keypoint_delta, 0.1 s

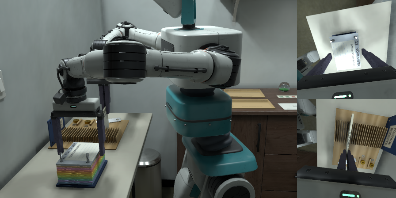R -189 410 1208, 0 100 0, -99 0 11, 5. L -222 424 869, 0 100 0, -99 0 12, 122. Base. Camera 505, -1 29 96, 100 3 0

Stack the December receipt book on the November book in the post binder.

R500499500495500501505500499 L500499500 B500500500
